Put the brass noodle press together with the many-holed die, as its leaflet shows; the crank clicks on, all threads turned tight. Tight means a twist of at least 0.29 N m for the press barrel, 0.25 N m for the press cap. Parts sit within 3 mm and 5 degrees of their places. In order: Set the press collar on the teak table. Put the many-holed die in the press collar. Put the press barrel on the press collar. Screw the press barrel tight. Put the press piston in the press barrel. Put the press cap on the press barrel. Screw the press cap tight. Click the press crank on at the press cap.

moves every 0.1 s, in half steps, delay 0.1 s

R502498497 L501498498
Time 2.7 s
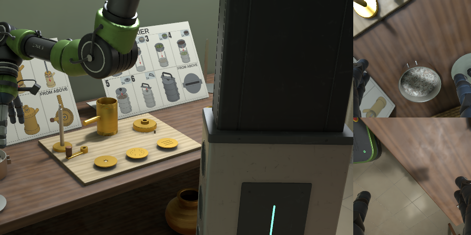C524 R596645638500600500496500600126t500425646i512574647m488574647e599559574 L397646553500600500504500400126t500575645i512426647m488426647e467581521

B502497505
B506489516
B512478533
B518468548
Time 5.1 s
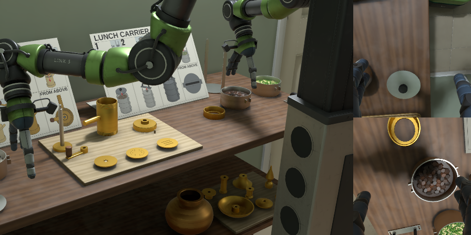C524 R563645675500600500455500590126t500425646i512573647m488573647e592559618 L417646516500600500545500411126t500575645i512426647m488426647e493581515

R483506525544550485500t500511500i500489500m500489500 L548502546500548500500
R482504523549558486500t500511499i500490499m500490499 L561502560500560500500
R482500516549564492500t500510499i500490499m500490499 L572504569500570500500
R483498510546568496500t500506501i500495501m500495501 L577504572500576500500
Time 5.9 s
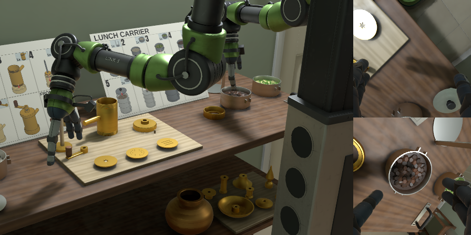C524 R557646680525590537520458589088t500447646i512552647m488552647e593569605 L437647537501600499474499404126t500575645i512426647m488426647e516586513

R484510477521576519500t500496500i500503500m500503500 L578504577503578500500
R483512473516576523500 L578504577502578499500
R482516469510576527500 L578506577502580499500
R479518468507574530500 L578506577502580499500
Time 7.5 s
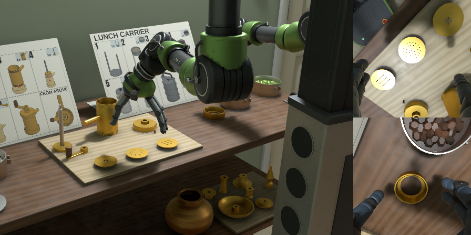C524 R542657666501600500596499474089t500447646i512553647m488553647e603579590 L480651580500600499402500521126t500575645i512426647m488426647e528585496

hold
hold
hold
hold
hold
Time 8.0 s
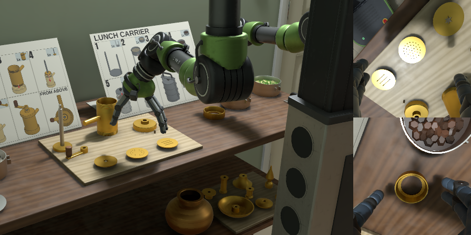C524 R542657665500600500596500473089t500447646i512553647m488553647e603579589 L480651580500600500402500521126t500575645i512426647m488426647e528585496

L502498499
R503498498
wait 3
R491508484
R484522472
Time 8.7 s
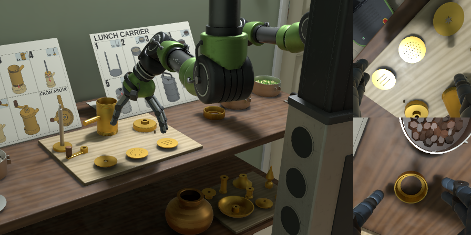C524 R542657665500600500596500473089t500447646i512553647m488553647e603579589 L480650580500600500402500521126t500575645i512426647m488426647e528585496

R482548469
R488566477
R495570486
R500560493
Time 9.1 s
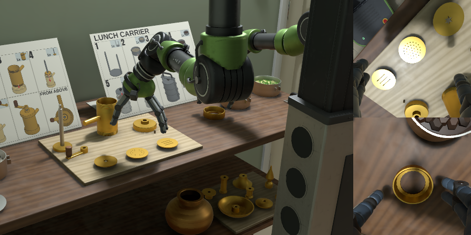C524 R540667661500600500596500473089t500447646i512553647m488553647e601579589 L480650580500600500402500521126t500575645i512426647m488426647e528585496

R500538497 L502498499
hold
hold
hold
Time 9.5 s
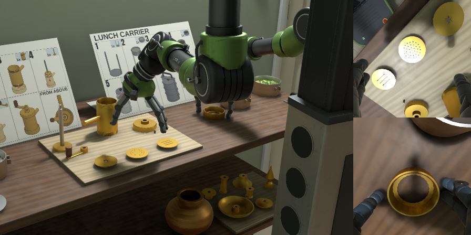C524 R539672661500600500596500473089t500447646i512553647m488553647e600578591 L480650580500600500402500521126t500575645i512426647m488426647e528585496

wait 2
Rt500504500i500496500m500496500
hold
Rt500504500i500496500m500496500
Rt500504500i500495500m500495500
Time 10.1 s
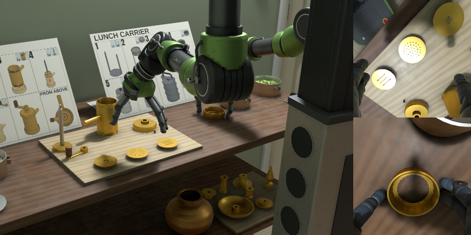C524 R539672661500600500596500473084t500449646i512550647m488550647e600578591 L480650580500600500402500521126t500575645i512426647m488426647e528585496

Rt500504500i500495500m500495500
Rt500504500i500495500m500495500
Rt500504500i500495500m500495500
Rt500504500i500500499m500495500
Rt500500499i500499500m500499500
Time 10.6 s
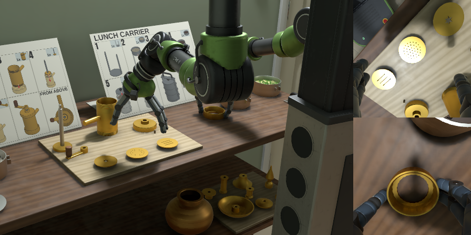C524 R539672661500600500596500473069t500457645i512543647m488543647e600578591 L480650580500600500402500521126t500575645i512426647m488426647e528585496

Rt500510499i500492500m500493500
Rt500521497i500484499m500485499
Rt500528495i500478497m500478497
hold
Rt500528494i500476496m500476496
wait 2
R500484497
R500470497
R500456493500498500500
R498452484
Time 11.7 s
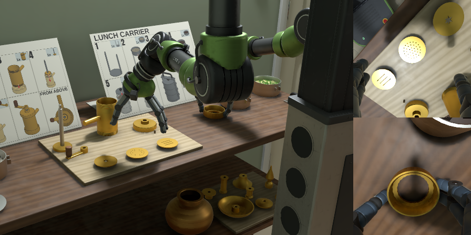C524 R539670661500600500596500473069t500457645i512543646m488543647e600578590 L480650580500600500402500521126t500575645i512426647m488426647e528585496

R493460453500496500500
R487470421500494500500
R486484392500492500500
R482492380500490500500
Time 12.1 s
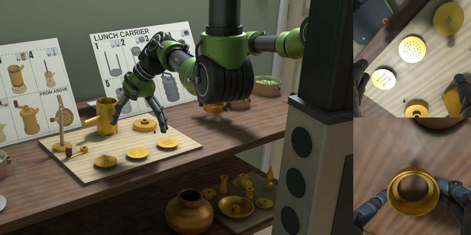C524 R538664655500600500597500475069t500457645i512543646m488543647e604581583 L480650580500600500402500521126t500575645i512426647m488426647e528585496

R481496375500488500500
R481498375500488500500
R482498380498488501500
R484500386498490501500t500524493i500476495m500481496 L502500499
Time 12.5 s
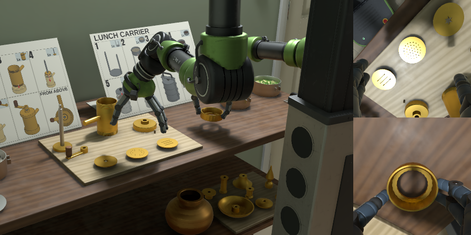C524 R535663634500600501598500481049t500468644i512537646m488532645e610585570 L480650580500600500402500521126t500575645i512426647m488426647e528585496

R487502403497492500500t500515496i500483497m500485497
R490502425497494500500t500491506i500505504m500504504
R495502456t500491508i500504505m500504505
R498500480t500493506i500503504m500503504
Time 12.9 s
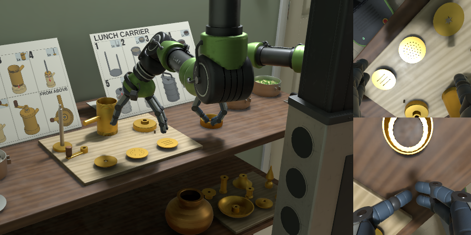C524 R532663616501600500599499487015t500485642i512517644m488517645e616586563 L480650580500600500402500521126t500575645i512426647m488426647e528585496

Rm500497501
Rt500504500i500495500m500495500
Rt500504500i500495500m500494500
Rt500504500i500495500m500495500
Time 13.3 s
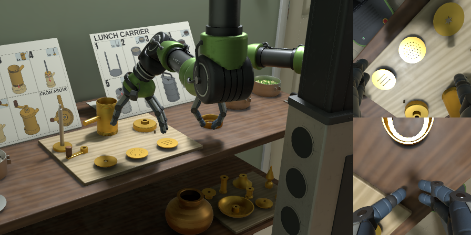C524 R532663615500600499599500487017t500483645i512517647m488516647e616586563 L480651580500600500402500521126t500575645i512426647m488426647e528585496

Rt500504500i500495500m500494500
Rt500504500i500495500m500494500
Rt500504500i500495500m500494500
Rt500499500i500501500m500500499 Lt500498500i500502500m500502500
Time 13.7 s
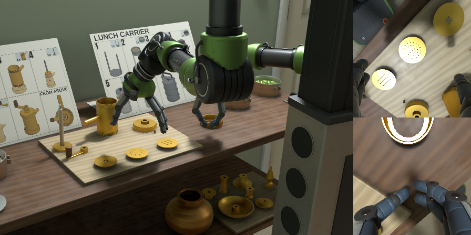C524 R532663615500600499599500487005t500488645i512511647m488510647e616586563 L480651580500600500402500521126t500575645i512426647m488426647e528585496

R519496509t500489501i500511500m500513500 L501498494500506500500t500490500i500510500m500510500
R543492525t500480500i500520500m500520500 L499498488500512500500t500488500i500512500m500512500
R575486545t500475500i500525500m500522501 L498496484500518500500t500489500i500511500m500511500
R598480560t500474499i500526500m500526500 L497496482501522502500t500489500i500511500m500511500
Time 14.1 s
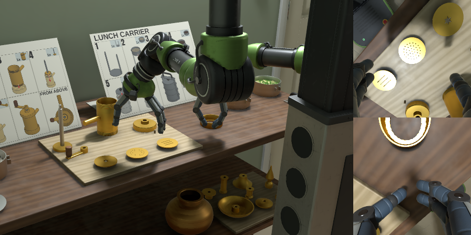C524 R536663617500600499599500487029t500475646i512522647m488521647e619586561 L479651579501600500403501525110t500565646i512437647m488437647e529585495

R614476568t500480500i500522500m500524500 L496496481501524502500t500489500i500511500m500511500
R622474572 L498496480501524502500t500489500i500511500m500511500
R621472575 L498496480500522500500t500489500i500511500m500511500
R620474573m500503499 L498496480500522500500t500489500i500511500m500511500
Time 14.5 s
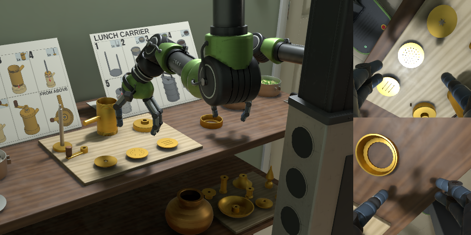C524 R554659629500600499599500487077t500452646i512547647m488546647e622586558 L479650576500600500407500538084t500551646i512450647m488450647e532584491

R620474573 L497498485500518500500t500489500i500511500m500511500
R621474575 L499498491t500489500i500511500m500511500
R621474575 Lt500496499i500504499m500504499
R624476576 Li500501500m500501500
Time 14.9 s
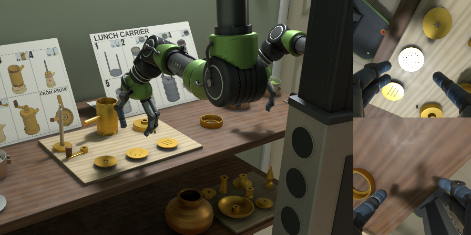C524 R572655640499600499599501487080t500451646i512548647m488548646e622586559 L478650574500600500411500546061t500539646i512462647m488462647e533584490

R623480574 Lt500496499i500503499m500503499
R621482575 Lt500486498i500510499m500510499
R607488566 Lt500499500i500501500m500501500
R588490553 Lt500502501i500499501m500499501
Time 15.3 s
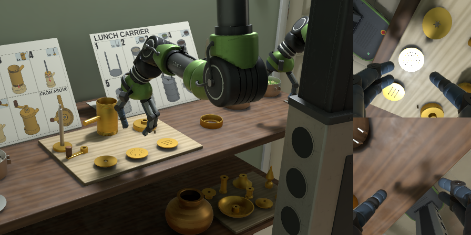C524 R592652653499600499599501487080t500451646i512548647m488548646e621586566 L478650574500600500411500546049t500533645i512467646m488467646e533584489

R556494533
R529496516
R511498505
hold
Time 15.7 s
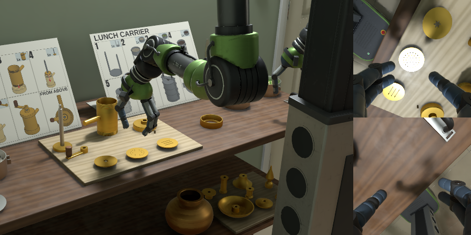C524 R604651660500600499599500487080t500451646i512548647m488548646e622585572 L478650574500600500411500546052t500535646i512466647m488466647e533584489

hold
L502524499
L501550502
L502574503
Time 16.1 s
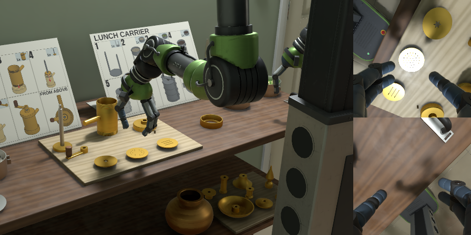C524 R604651660500600499599500487080t500451646i512548647m488548646e622585572 L478650574500600500411500546052t500535646i512466647m488466647e533584489

L502580503
L503572500
L502558499
L502536499
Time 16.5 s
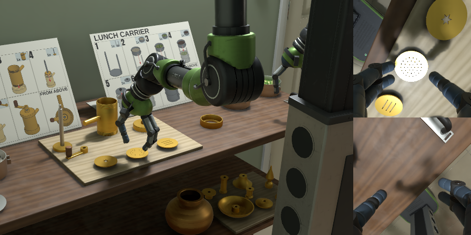C524 R604651660500600499599500487080t500451646i512548647m488548646e622585572 L479663575500600500411500546052t500535646i512466647m488466647e532584492

hold
hold
L500502497m500501500
Li500501500
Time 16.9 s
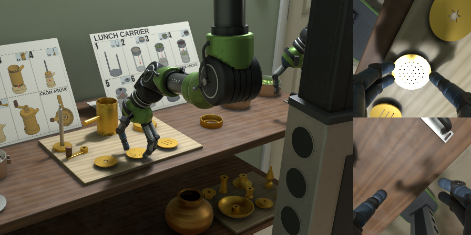C524 R604651660500600499599500487080t500451646i512548647m488548646e622585572 L479667575500600500411500546052t500535646i512465647m488465647e531585493

hold
Lt500496499i500503499m500503499
Lt500494499i500505499m500505499
L500492497
L502476499
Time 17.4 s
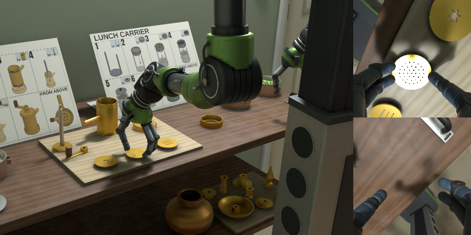C524 R604651660500600499599500487080t500451646i512548647m488548646e622585572 L479668575500600500411500546049t500533645i512467646m488467646e531585493

L511460512t500495500i500505500m500505500
L531448536t500494499i500505499m500506499
L553448563t500493499i500506499m500506499
L571456584t500499501i500502501m500502501
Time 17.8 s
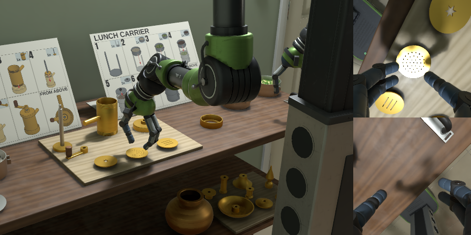C524 R604651660500600499599500487080t500451646i512548647m488548646e622585572 L482661578500600500411500546036t500526644i512473646m488473646e531585492

L581464597t500498501i500503501m500503501
L565476576t500498501i500503501m500503501
L539486543t500496500i500504500m500504500
Lt500496500i500505500m500505500
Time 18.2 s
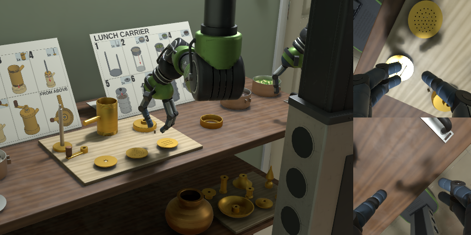C524 R604651660500600499599500487080t500451646i512548647m488548646e622585572 L494655593499600500411500546028t500522645i512477646m488477646e524586501

Lt500496500i500505500m500505500
Lt500496500i500504500m500505500
Lt500496500i500505500m500505500
Lt500496500i500505500m500505500
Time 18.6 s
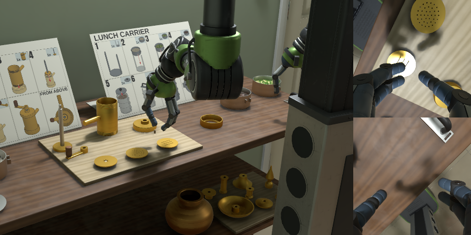C524 R604651660500600499599500487080t500451646i512548647m488548646e622585572 L494655593500600500411500546019t500518645i512482646m488482646e524586501

Lt500496500i500505500m500505500
Lt500496500i500505500m500505500
Lt500496500i500505500m500505500
Lt500496500i500505500m500505500
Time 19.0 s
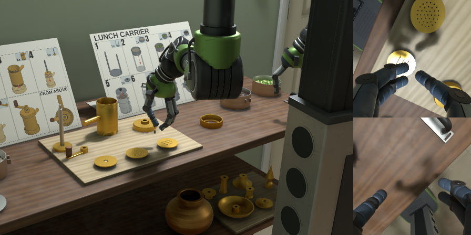C524 R604651660500600499599500487080t500451646i512548647m488548646e622585572 L494655593500600500411500546007t500513645i512488647m488489647e524586501

Lt500496500i500505500m500505500
Lt500496500i500505500m500505500
L496498495t500506500i500494500m500493500
L485494479t500516500i500484500m500484500
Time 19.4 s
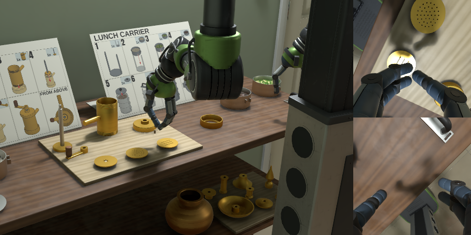C524 R604651660500600499599500487080t500451646i512548647m488548646e622585572 L494655593500600500411500546000t500509645i512493647m488493647e524586501

L469492461t500523500i500476500m500480500
L456496443t500520500i500479500m500479500
L449504436t500512500
L447514434
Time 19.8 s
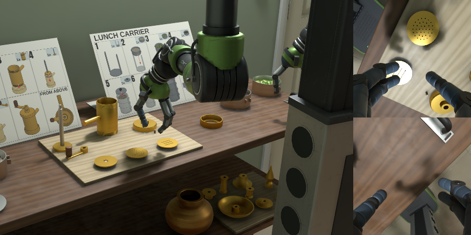C524 R604651660500600499599500487080t500451646i512548647m488548646e622585572 L488655586500600500411500546048t500533645i512468647m488469647e527585495

L449524436
L456540443
L466552453
L479556471
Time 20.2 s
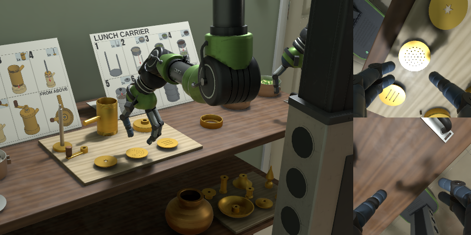C524 R604651660500600499599500487080t500451646i512548647m488548646e622585572 L481660577501600500411501546052t500535645i512466647m488466647e530585492

L489552485
L496534495
hold
hold
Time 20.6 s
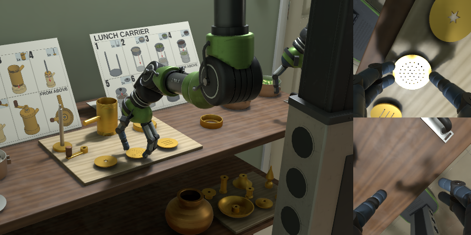C524 R604651660500600499599500487080t500451646i512548647m488548646e622585572 L479667574500600500411500546052t500535645i512466647m488466647e531585493

hold
Li500505500
hold
Li500501500
Lt500495499i500502499m500504499
Lt500493499i500503499m500505499
hold
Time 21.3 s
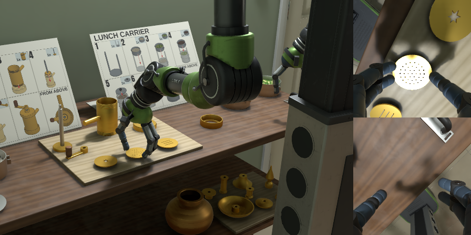C524 R604651660500600499599500487080t500451646i512548647m488548646e622585572 L479667574500600500411500546051t500535645i512467647m488466646e531585493

Lt500495500i500505500m500505500
Lt500495500i500506500m500505500
Lt500494499m500506499
Lt500493499i500506499m500507499
Lt500492498i500507499
L500496497i500508499m500508499
L500484497t500491498
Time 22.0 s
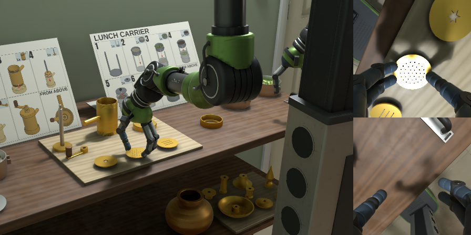C524 R604651660500600499599500487080t500451646i512548647m488548646e622585572 L479667575500600500411500546043t500530645i512470646m488469646e531585493

L505470504
L512456513
L530454535
L551454560
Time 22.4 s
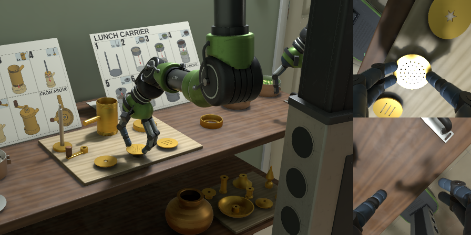C524 R604651660500600499599500487080t500451646i512548647m488548646e622585572 L479663575500600500411500546043t500530645i512470647m488469647e531584492

L569460581
L577466592
L582474596
L583478598
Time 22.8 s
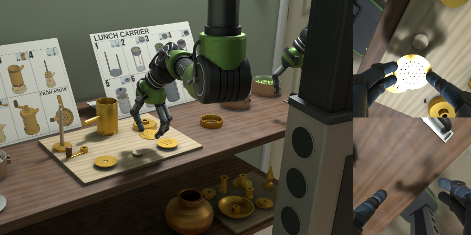C524 R604651660500600499599500487080t500451646i512548647m488548646e622585572 L489657587500600500411500546043t500530645i512470647m488469647e526585497

L583480598
L583482598
L583482598
L583484598
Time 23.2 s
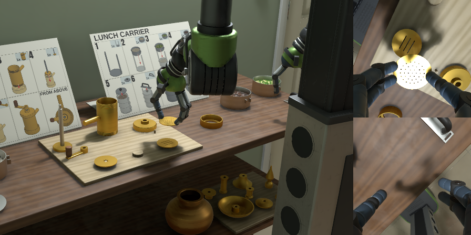C524 R604651660500600499599500487080t500451646i512548647m488548646e622585572 L505653606499600500411500546043t500530645i512470647m488469647e523586514

L583486598
L583488598
L583488598
L583488598
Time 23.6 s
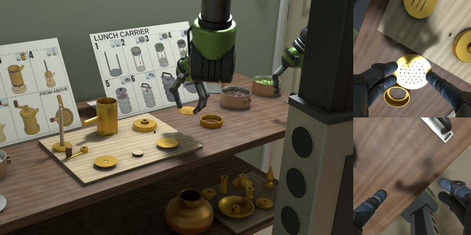C524 R604651660500600499599500487080t500451646i512548647m488548646e622585572 L519651623500600500411500546043t500530645i512470647m488469647e526583532

L582490596
L581492594
L574492585
L562494571
